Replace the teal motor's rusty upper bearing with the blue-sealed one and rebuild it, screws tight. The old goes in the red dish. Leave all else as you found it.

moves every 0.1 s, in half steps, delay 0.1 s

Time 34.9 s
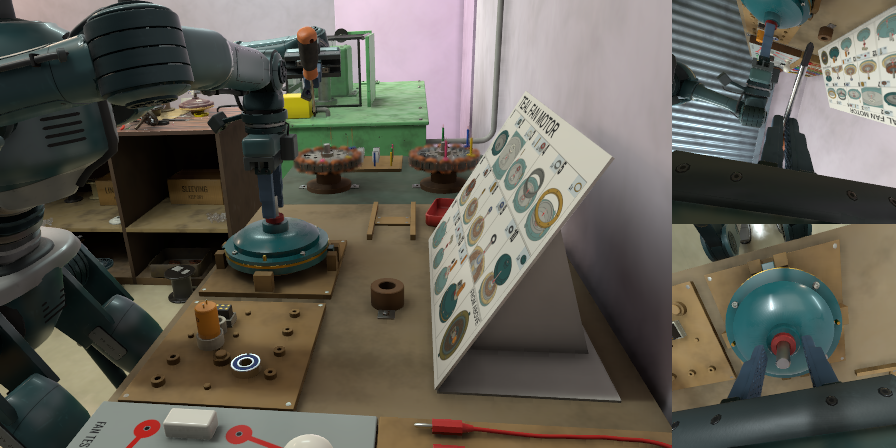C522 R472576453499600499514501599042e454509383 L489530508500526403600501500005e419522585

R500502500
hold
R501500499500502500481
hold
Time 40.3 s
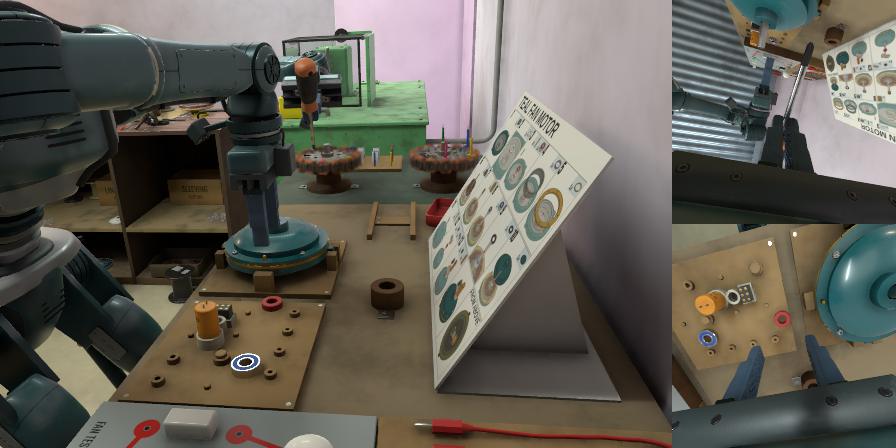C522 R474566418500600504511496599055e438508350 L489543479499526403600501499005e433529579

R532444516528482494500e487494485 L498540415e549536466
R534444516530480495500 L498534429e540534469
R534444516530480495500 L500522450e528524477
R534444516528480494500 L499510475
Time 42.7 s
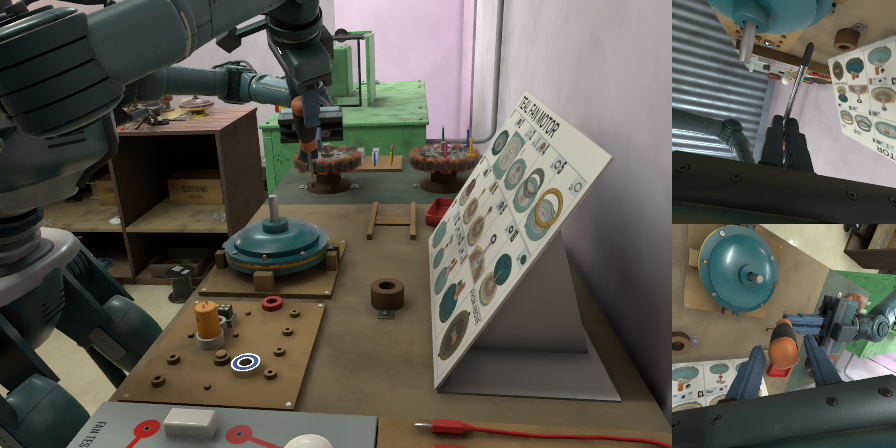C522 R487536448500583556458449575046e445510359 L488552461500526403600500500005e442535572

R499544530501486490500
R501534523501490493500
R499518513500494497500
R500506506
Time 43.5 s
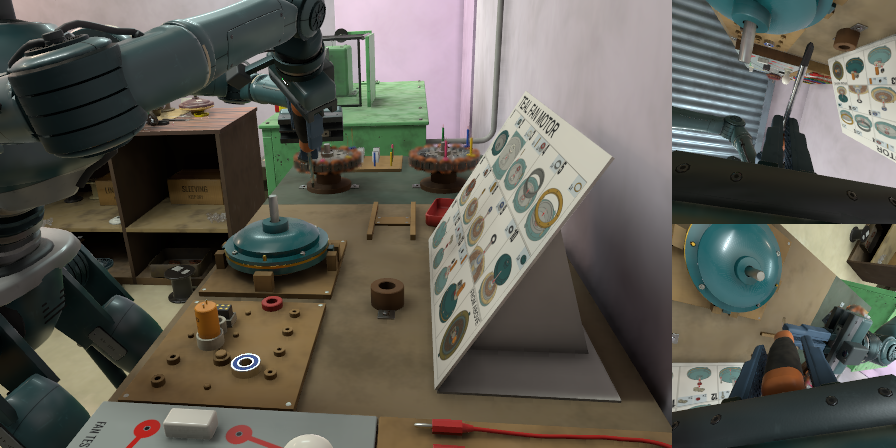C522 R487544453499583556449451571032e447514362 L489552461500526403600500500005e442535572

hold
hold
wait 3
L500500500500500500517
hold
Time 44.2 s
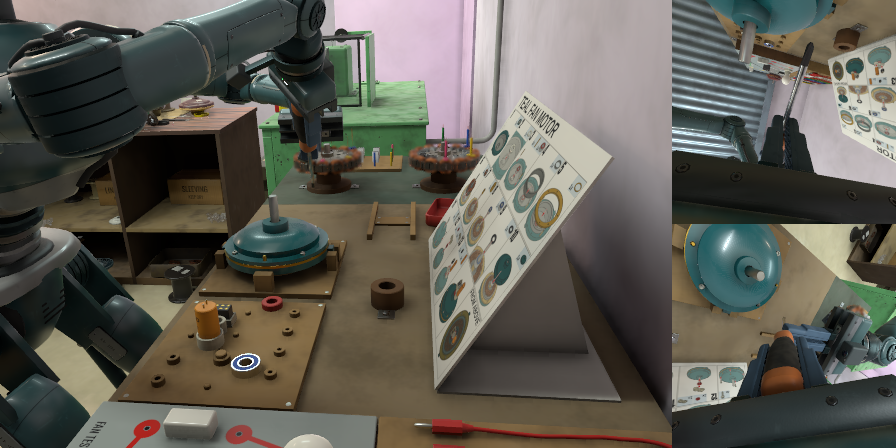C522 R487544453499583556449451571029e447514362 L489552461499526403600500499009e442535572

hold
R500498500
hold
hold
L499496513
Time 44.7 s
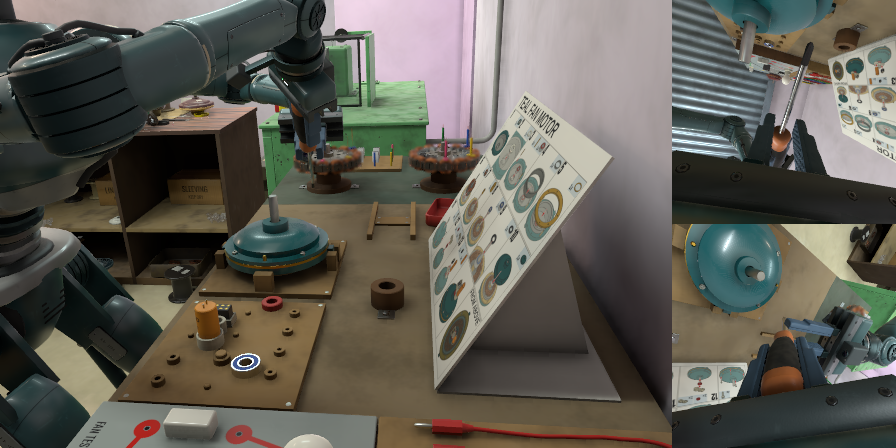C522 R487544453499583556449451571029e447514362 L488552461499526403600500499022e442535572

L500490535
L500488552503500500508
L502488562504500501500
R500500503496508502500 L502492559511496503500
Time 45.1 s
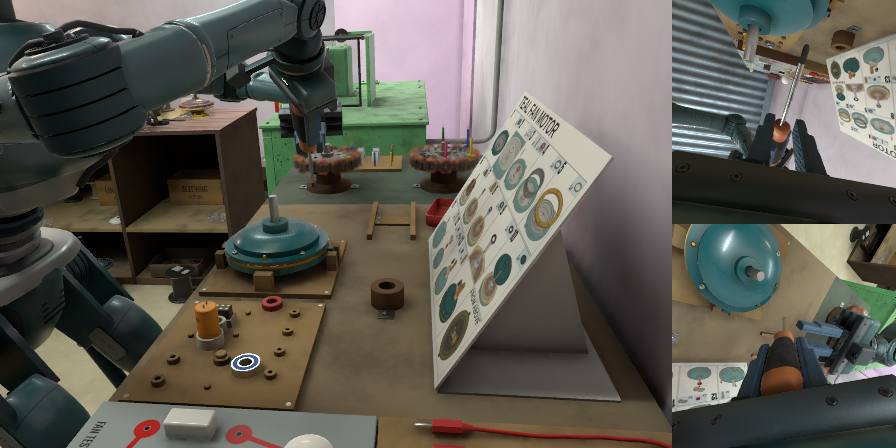C522 R487543453499583556449451571029e447514362 L488550471500527404600500500030e436533576

R500500508489520506500 L501498554523492505500
R500500514482528508500 L500502547531492508500
R503500514480530509500e507456531 L501504545534490508500
R502500513480530509500 L503504547536490506500
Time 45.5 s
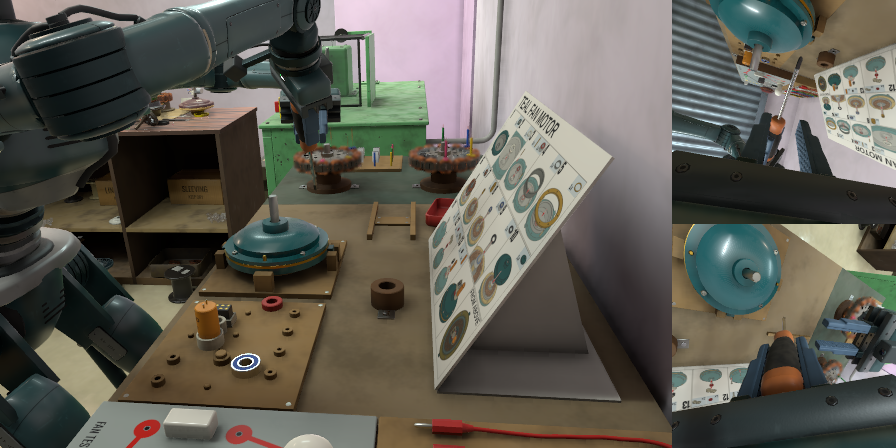C522 R488544456504589546465458584029e448507367 L489550481504546411600504507030e431527580

R502498513483532509500 L501504548537490507500
R500500514483530509500 L501506548536488509500
R500500514480530509500 L501504548534488508500
R500498514480530509500 L500504550534490508500
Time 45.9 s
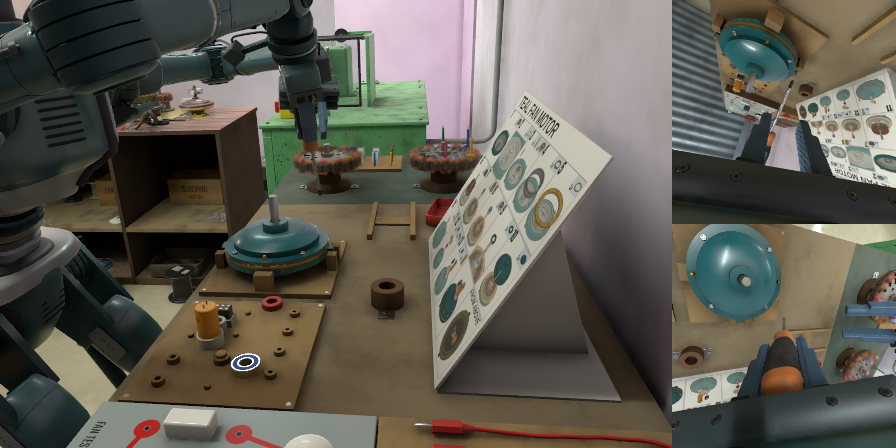C522 R488544458507594534486467593029e450500375 L489551491507565425599507515030e429524581

R499498513480530509500 L500502550534490508500
R497500511482530510500 L501502548534490508500
R499500513482530510500 L500502550534490508500
R499498513480530509500 L501502551537490507500
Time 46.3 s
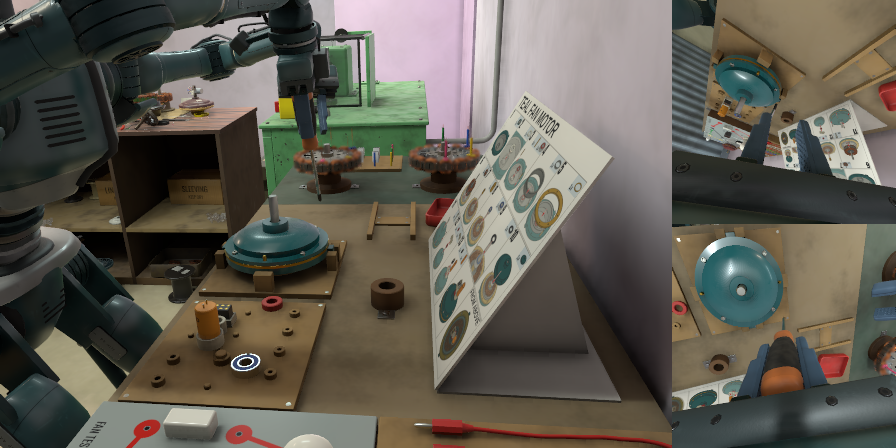C522 R488543461506598519509480598029e450495386 L489551501508582444597508525030e430521580

R498498514480530509500 L500500550537488507500e513484493
R498498514482530508500 L499500551534488508500e508482494
R496498513483530509500 L499498551534490508500
R496498510487524507500 L499498551534490508500
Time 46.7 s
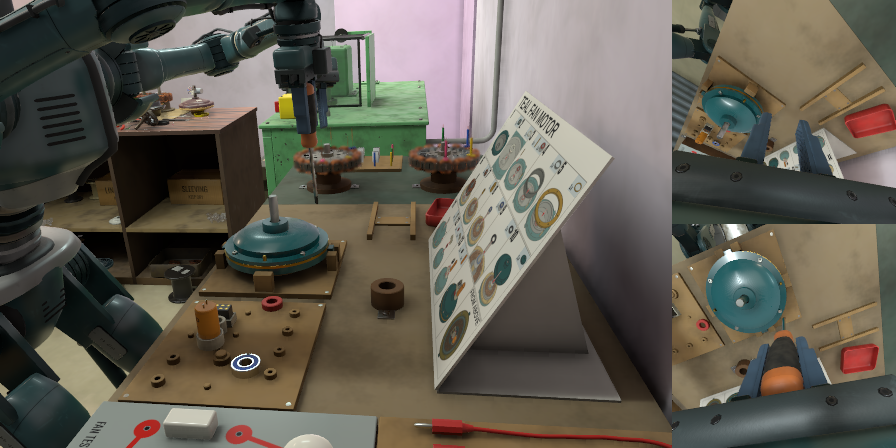C522 R487543464501600502535497594029e450492398 L488551514506595471593506536030e433518579

L499498551534490508500
R500500500497502500500 L497500550534490508500
L498498545531490508500
L500498535523492505500
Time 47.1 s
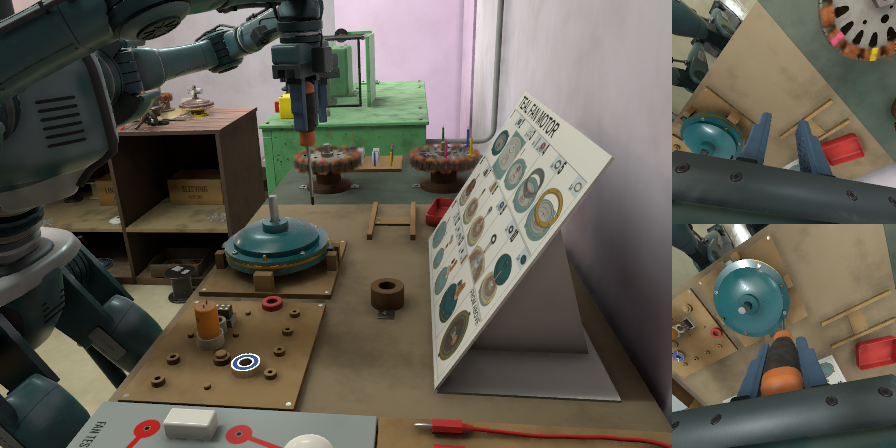C522 R487543464500600499540501592029e450492400 L488551523502600492591502542030e436517577

L500498517511496503500
R500500500
hold
hold
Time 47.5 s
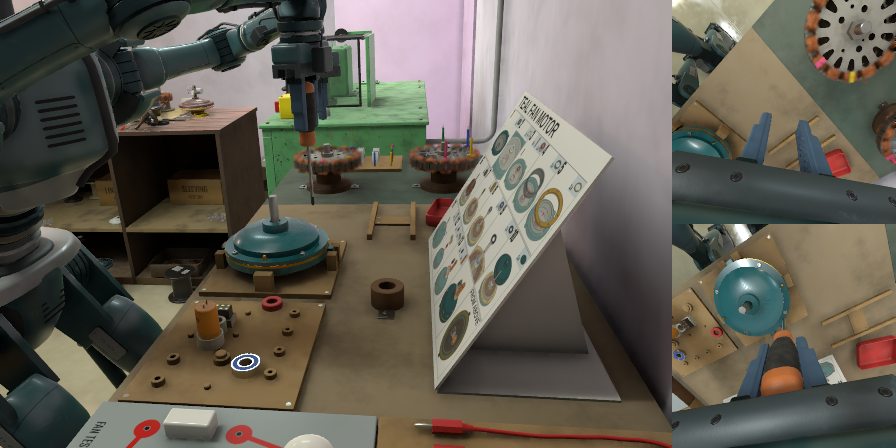C522 R487543464500600499540501592029e450492400 L488551526500600500589500545030e437516576

hold
hold
L499502499
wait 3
R501518501501516501500
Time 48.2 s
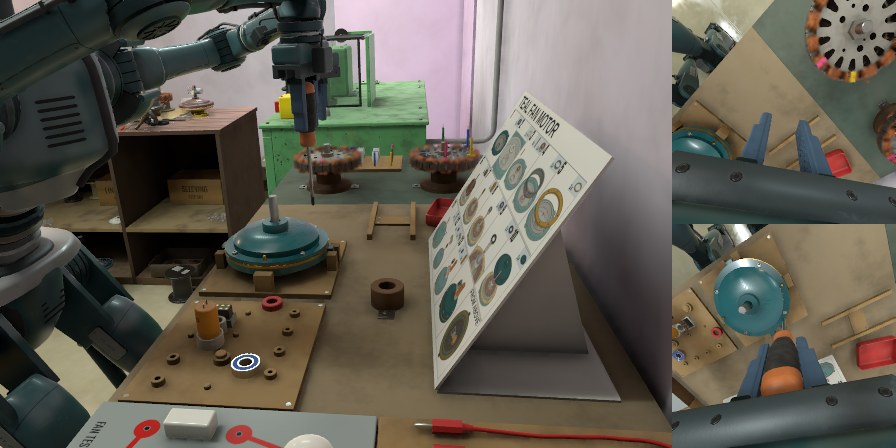C522 R487543464500600499540501592029e450492400 L488551526500600500589500545030e437516576

R503536503501536501500
R503530503501568501500
R501510501500596500500e493484504
R499500501500610500500e489474506
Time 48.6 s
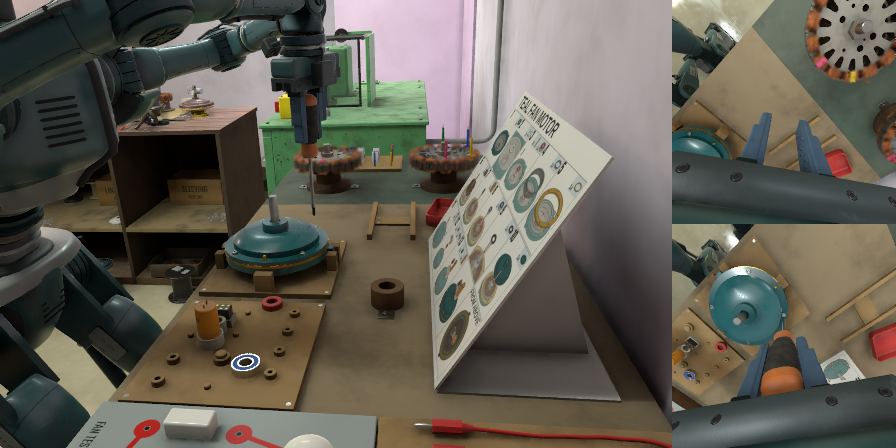C522 R488548465499600500570501571029e450492401 L488551526500600500589500545030e437517576

R499500501499612499500
R500500500500612500500
R500500500500612500500
R500500500500614500500
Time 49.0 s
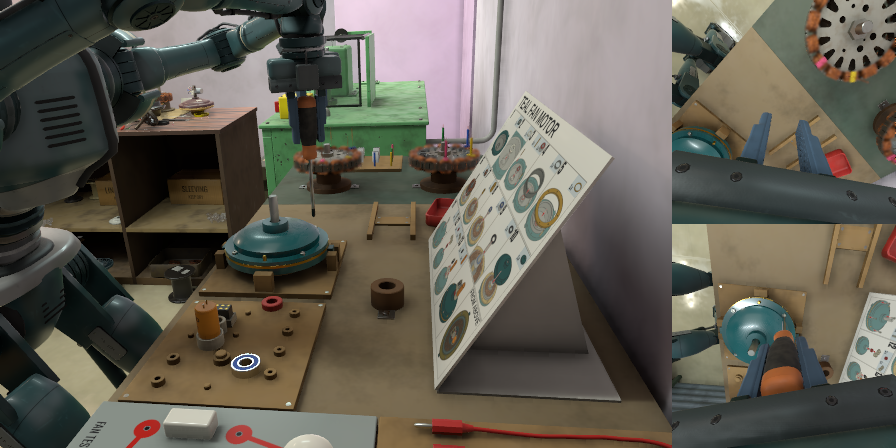C522 R488548465500600500599500486029e448488402 L488551526500600500589500545030e437517576

R499502501500612500500e488476513
R500500500497614500500
R500500500497614500500
R500502500500612500500
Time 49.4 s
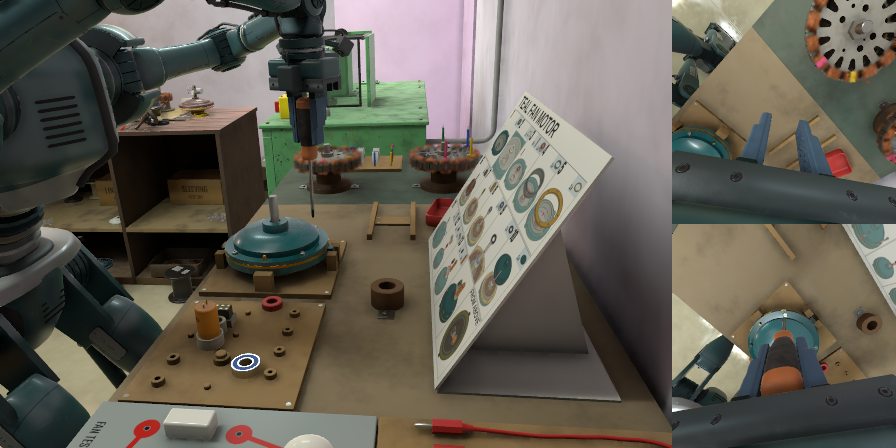C522 R488548465500600499564499424029e445483405 L488551526500600500589500545030e437516576

R501502499501612499500
R499500499499612499500e482476519
R500500500497606500500
R500500500500568500500
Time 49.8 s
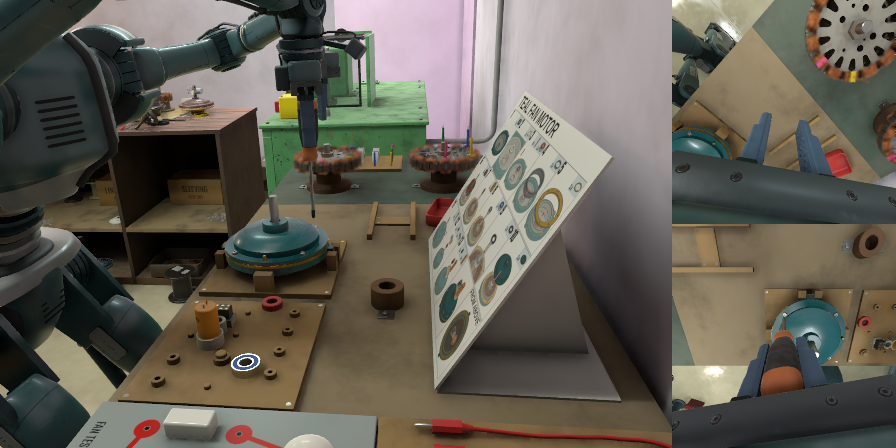C522 R488549465500600499487499401029e442479408 L488551526500600500589500545030e437517576

hold
R500498500500504500500
hold
R500500500
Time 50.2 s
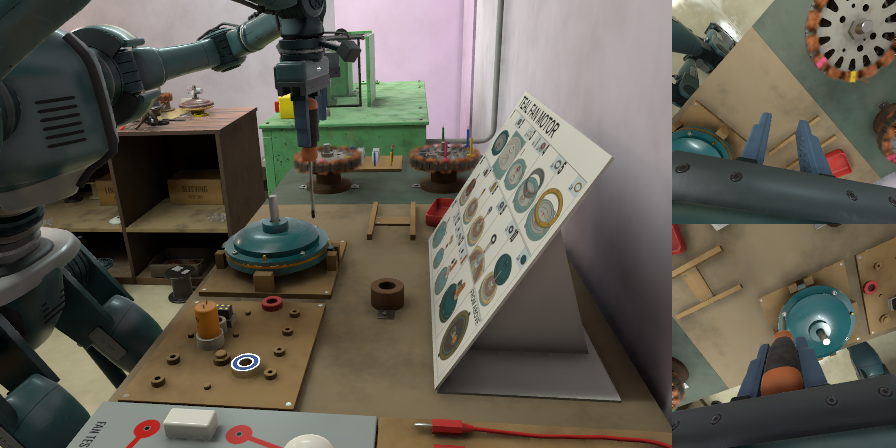C522 R488549465500600499467499405029e442479409 L488551526500600500589500545030e437517576

R501504499
R501518499499494499500
R501530499499486499500
R501524499499478499500e515520487
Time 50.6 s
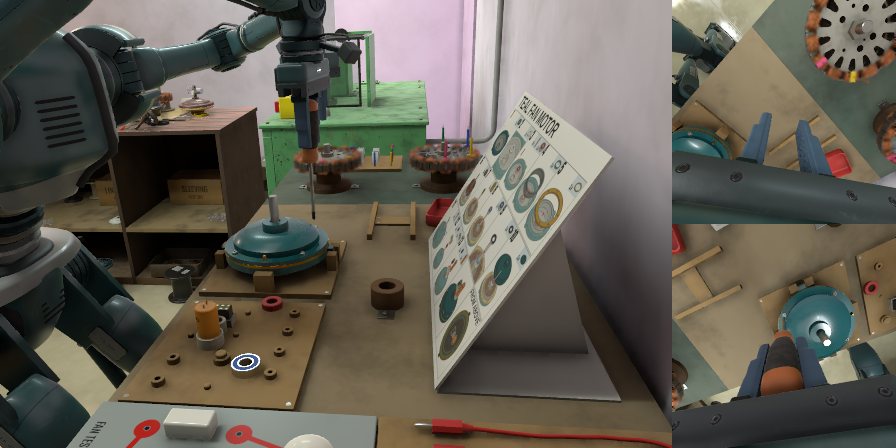C522 R488551464501600498470498405029e443480409 L488551526500600500589500545030e437517576

R501510499500472500500
R501504499501468501500
R500502500500470500500
R500502500500480500500
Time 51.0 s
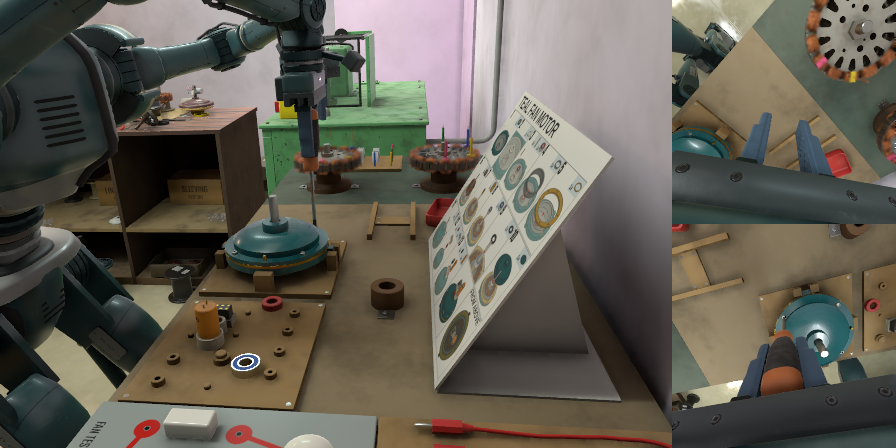C522 R488553464501600498490499400029e445483406 L488551526500600500589500545030e437516576

hold
hold
hold
R500504500500456500500
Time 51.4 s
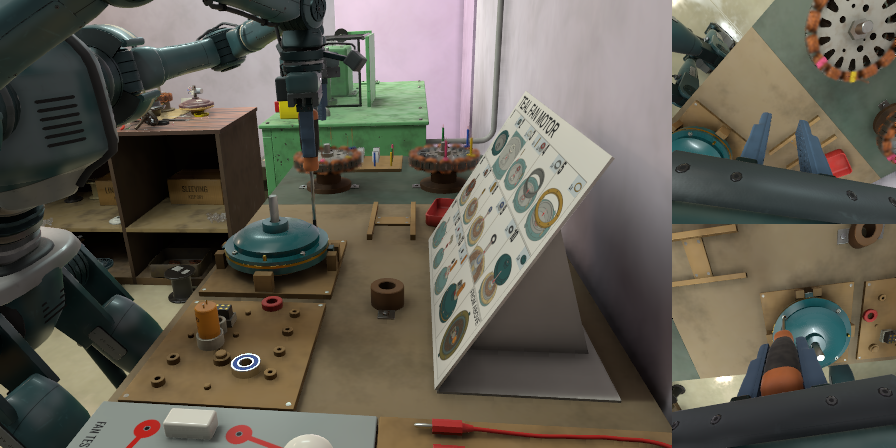C522 R488553464501600499496499400029e445483406 L488551526500600500589500545030e437516576

R500504500500414500500
R500504500501396501500
R501504499501394501500
R500504500501394501500
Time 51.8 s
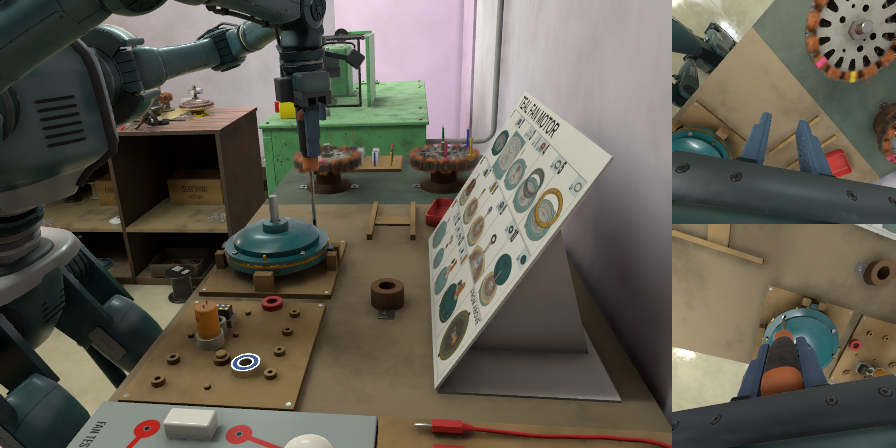C522 R488553464501600499561499421029e448487403 L488551526500600500589500545030e437516576

R500504500501394501500
R500504500500394500500
R500504500500394500500e508518491
R501504499501394501500
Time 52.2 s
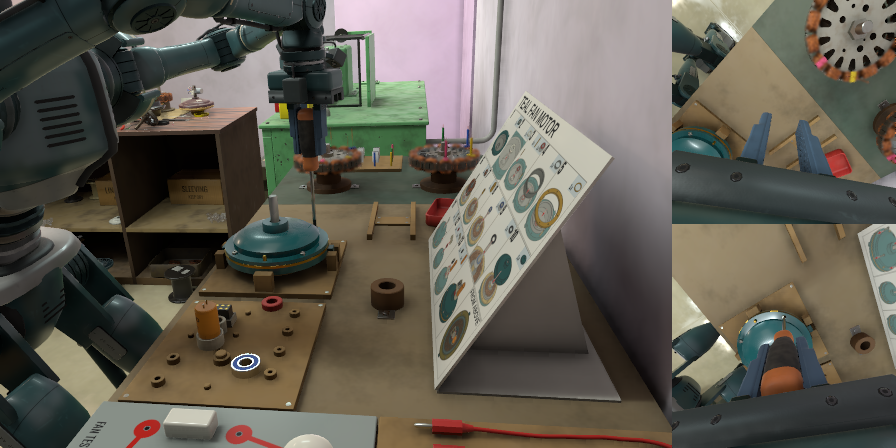C522 R488553464501600500597499476029e450491401 L488551526500600500589500545030e437516576

R501504499501394501500
R500504500501394501500
R500504500500394500500
R500504500500394500500
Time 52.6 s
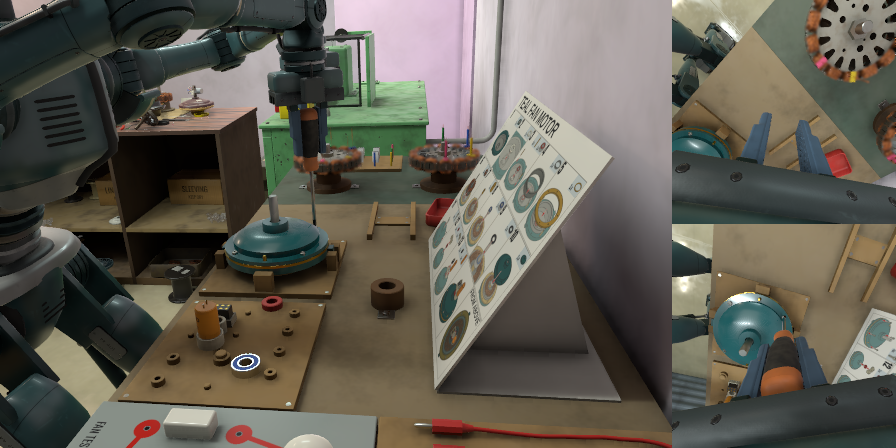C522 R488553464499600500581501559029e452496400 L488551526500600500589500545030e437516576

R501504499501394501500e504514496
R501504499501394501500
R500504500501394501500
R500504500500394500500
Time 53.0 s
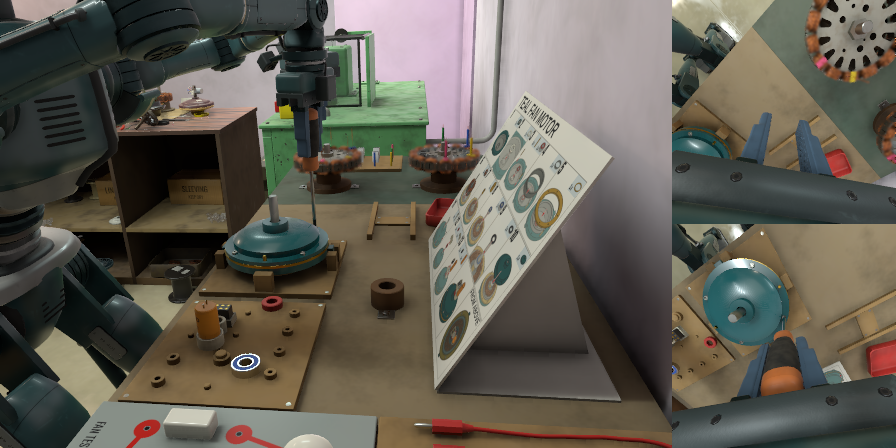C522 R488553464498600500516501599029e453499399 L488551526500600500589500545030e437516576

R500504500500394500500
R500502500501394501500
R501500499501402501500
R500496500
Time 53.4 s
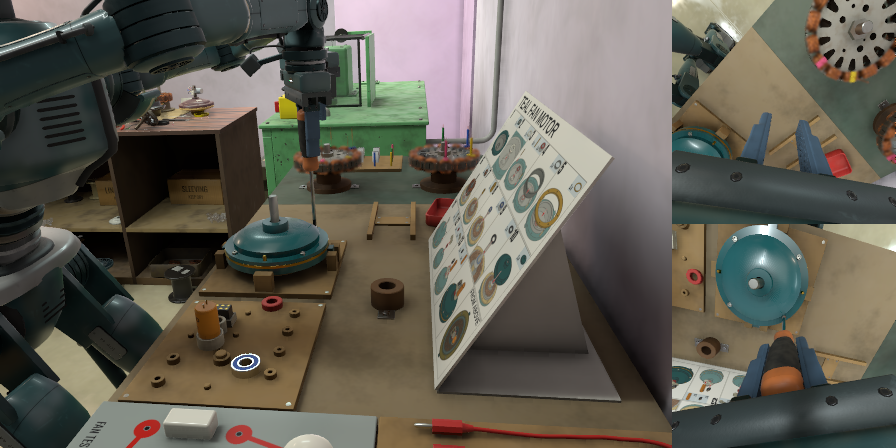C522 R488553464498600499444500583029e454502399 L488551526500600500589500545030e437516576

R500492500500500500500
R500492500500556500500
R500496500500594500500e494482500
R500498500500610500500
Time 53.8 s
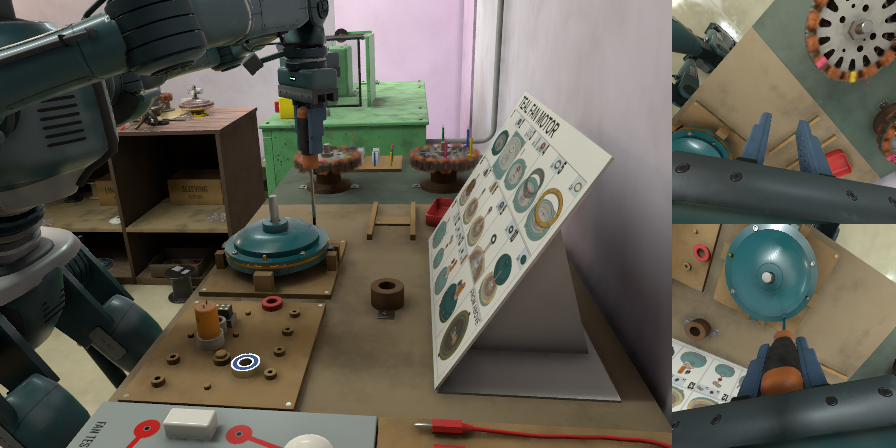C522 R488552464498600499472500596029e453500399 L488551526500600500589500545030e437516576

R500498500500612500500
R500498500500614500500
R500500500500614500500
R499500501500612500500e493476504
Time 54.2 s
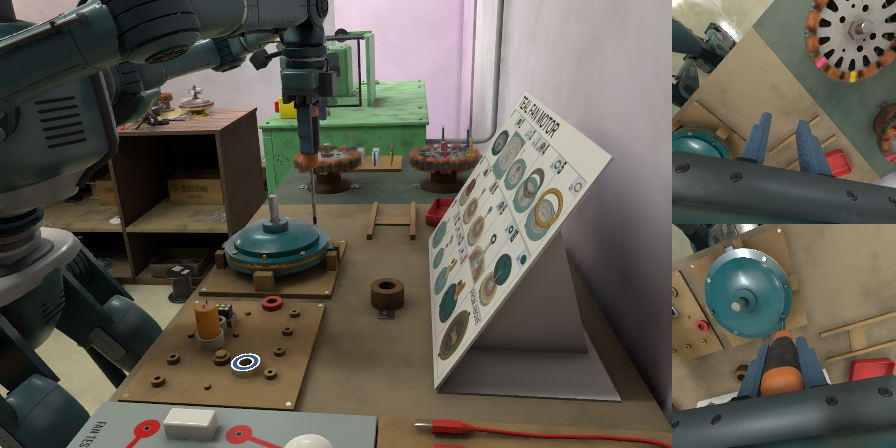C522 R488552464499600501553500585029e452497399 L488551526500600500589500545030e437517576

R500500500497612500500
R500500500499614499500
R500500500500614500500
R500500500500612500500
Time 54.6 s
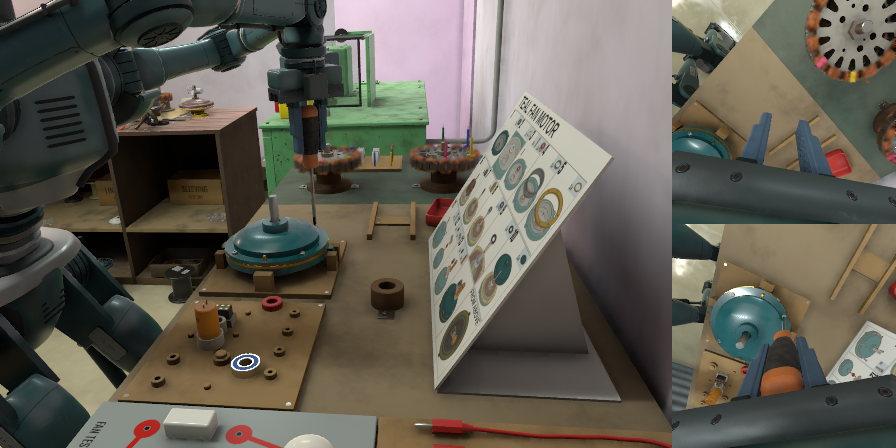C522 R488552464500600500596500528029e450492400 L488551526500600500589500545030e437517576

R500500500500612500500
R501500501500614500500
R500500500500614500500e488474513
R500500500499614499500
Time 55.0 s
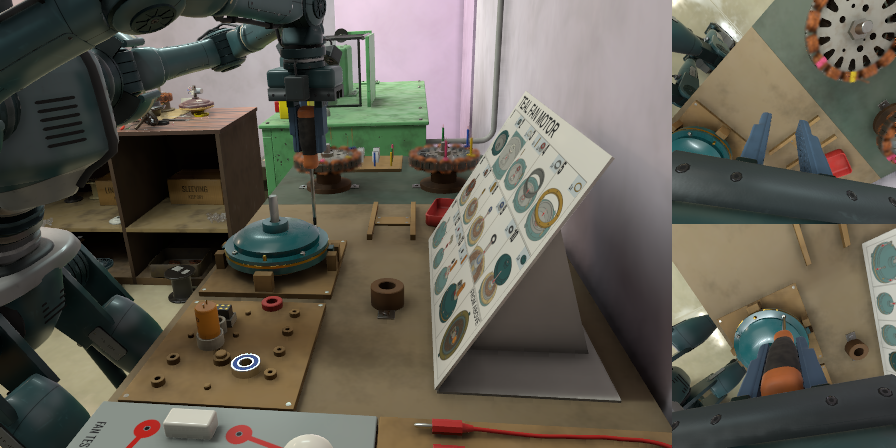C522 R488552464500600500579500439029e448488402 L488551526500600500589500545030e437517576

R500498500499612499500
R500498500500614500500
R500500500500614500500
R500500500499612501500
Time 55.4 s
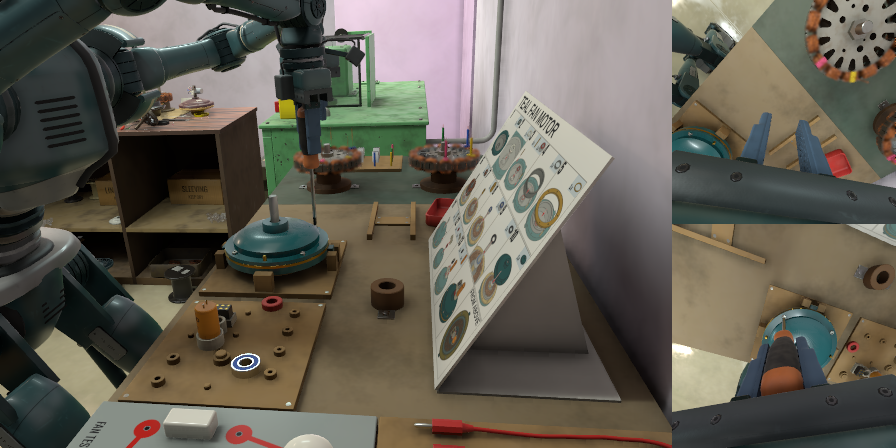C522 R488552464501600499508499400029e446484405 L488551526500600500589500545030e437517576

R500500500499612501500e484476523
R500500500499614499500e488482516
R497500500499608499500
R499506499500576500500e499500504
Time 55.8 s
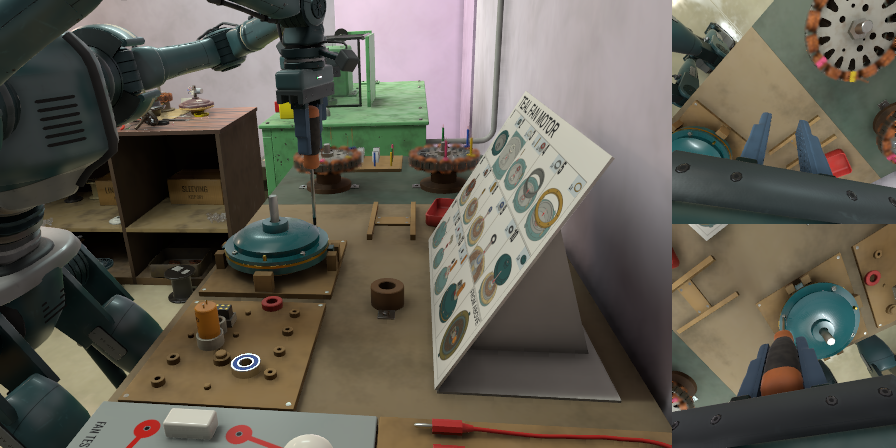C522 R488552464500600498440499420029e443480408 L488551526500600500589500545030e437516576

R500510500500542500500
R500508500500516500500e507510496
hold
hold
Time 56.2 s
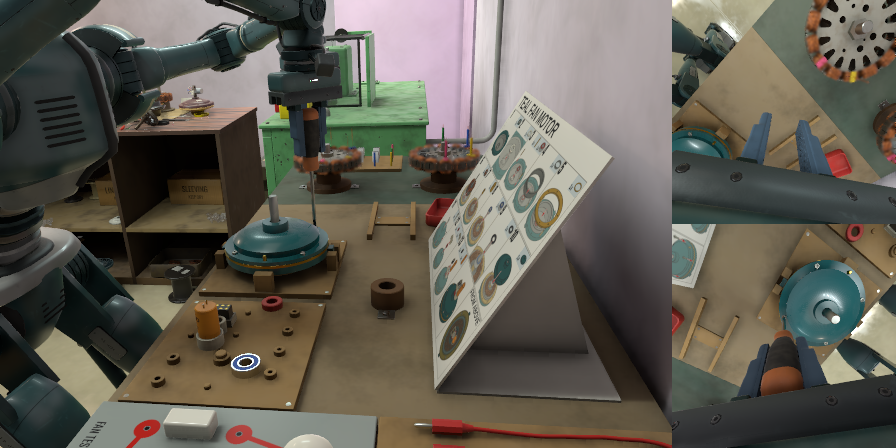C522 R488553464500600498420499441029e444481408 L488551526500600500589500545030e437516576

hold
R500504500500454500500
R500504500501406501500
R500504500501386501500
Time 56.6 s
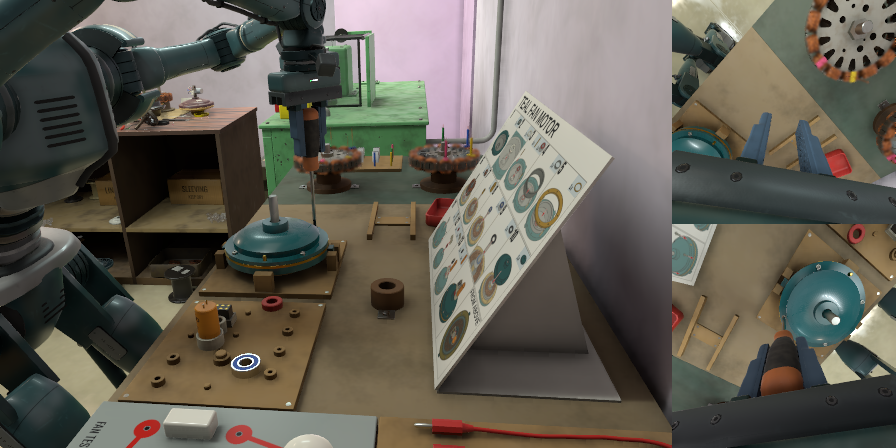C522 R488553464501600498442499418029e445483406 L488551526500600500589500545030e437517576

R500504500501384501500
R500504500501384501500
R500504500501384501500
R500504500501384501500
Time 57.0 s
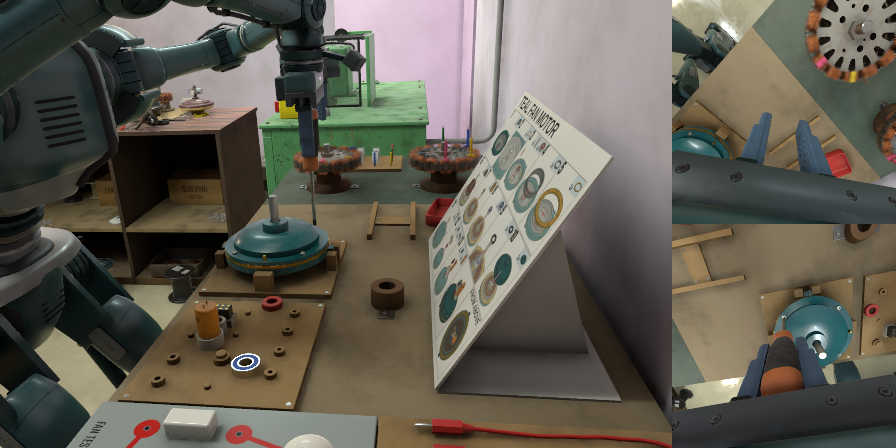C522 R488553464501600499511499401029e448488403 L488551526500600500589500545030e437516576

R500504500501384501500e510520490
R500504500501384501500
R500504500500384500500
R500504500500384500500
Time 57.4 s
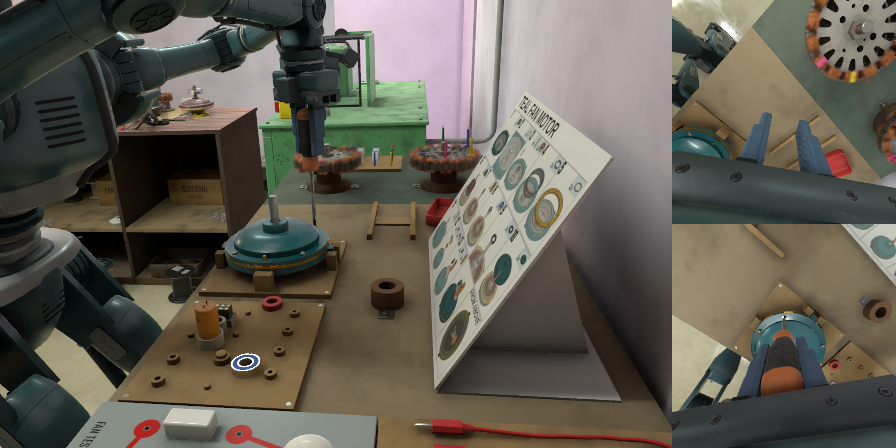C522 R488553464501600499587499451029e450492401 L488551526500600500589500545030e437517576

R501504499501384501500
R501504499501384501500
R501504499501382501500
R500504500501384501500
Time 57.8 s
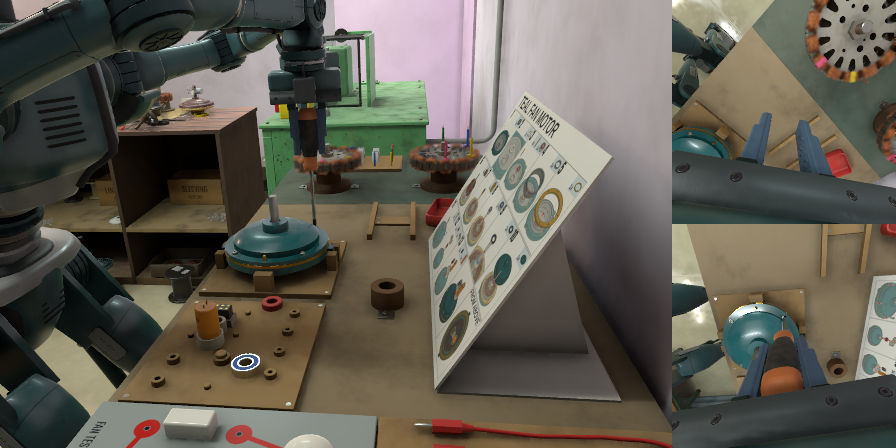C522 R488553464500600500598500521029e452497399 L488551526500600500589500545030e437517576

R501504499501384501500e506514497
R500504500500384500500
R500504500501384499500
R500504500501384501500
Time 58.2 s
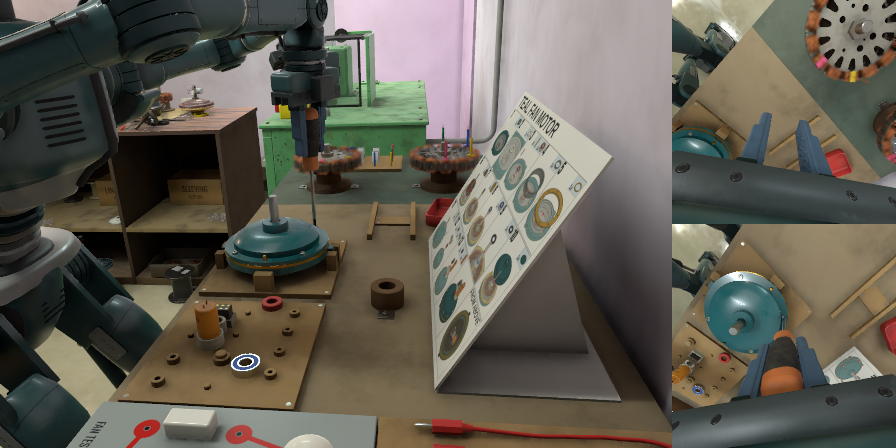C522 R488553464499600499540501592029e453499399 L488551526500600500589500545030e437516576

R501502499501384501500
R500502500501384501500
R500500500501392501500
R500496500
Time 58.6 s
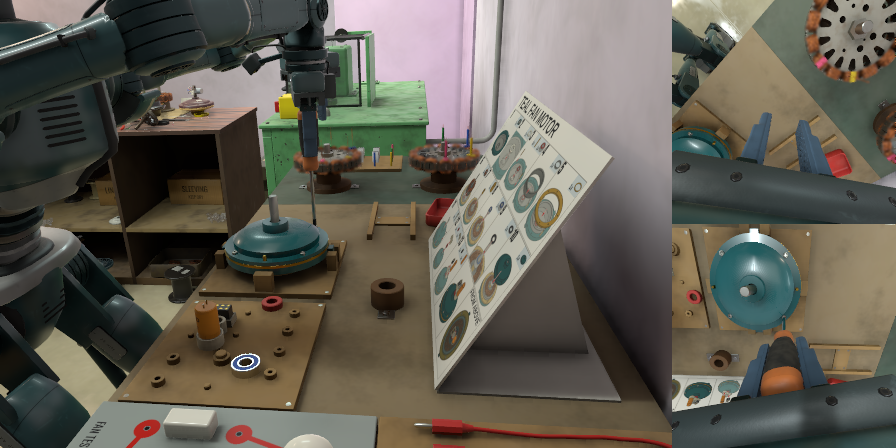C522 R488553464498600499469501595029e454503399 L488551526500600500589500545030e437516576

R500492500500498500500
R500492500500554500500
R500496500500592500500
R500498500500610500500e494482497
